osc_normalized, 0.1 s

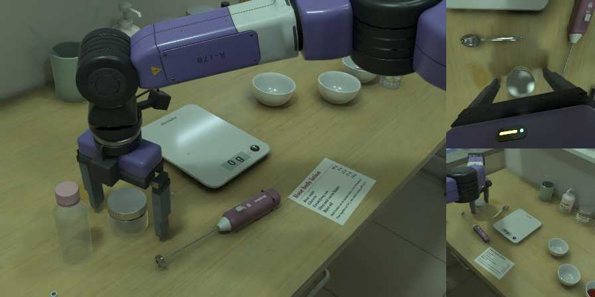R 666 522 778, 7 -5 -100, -50 -86 1, 110. Camera 98 449 1335, 79 -9 -60, -6 -100 7

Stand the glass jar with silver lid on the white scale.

[-0.004, 0.004, -0.001, -0.003, 0.002, 0.000, -0.27]
